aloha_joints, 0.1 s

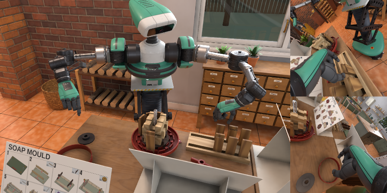R joints 97 83 -73 101 101 -69 -12, 506 -368 1052, 1 0 -100, 86 51 1, 28, tips 15 17 124, 15 77 125, 6 43 74, -10 40 66, -21 39 60. L joints 99 62 -92 77 128 -93 -96, 488 317 953, 1 -1 -100, 36 93 -1, 28, tips 15 -17 124, 15 -76 125, 6 -43 74, -10 -40 66, -22 -39 60. Torso joints 232. Base. Camera 1321 -72 1598, -86 2 -51, 3 100 -2
[1.730, 1.081, -1.605, 1.337, 2.233, -1.619, -1.673, 0.29, 0.015, -0.017, 0.124, 0.015, -0.076, 0.125, 0.006, -0.043, 0.074, -0.010, -0.040, 0.066, -0.022, -0.039, 0.060, 1.692, 1.450, -1.278, 1.768, 1.757, -1.199, -0.213, 0.29, 0.015, 0.017, 0.124, 0.015, 0.077, 0.125, 0.006, 0.043, 0.074, -0.010, 0.040, 0.066, -0.021, 0.039, 0.060, 0.232, 0.000, 0.000, 0.000]

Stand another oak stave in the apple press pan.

[1.716, 1.080, -1.607, 1.336, 2.228, -1.607, -1.682, 0.29, 0.015, -0.017, 0.124, 0.015, -0.076, 0.125, 0.006, -0.043, 0.074, -0.010, -0.040, 0.066, -0.021, -0.039, 0.060, 1.692, 1.449, -1.278, 1.768, 1.757, -1.199, -0.212, 0.30, 0.015, 0.017, 0.124, 0.015, 0.077, 0.125, 0.006, 0.043, 0.074, -0.010, 0.040, 0.065, -0.021, 0.039, 0.060, 0.232, 0.000, 0.000, 0.000]
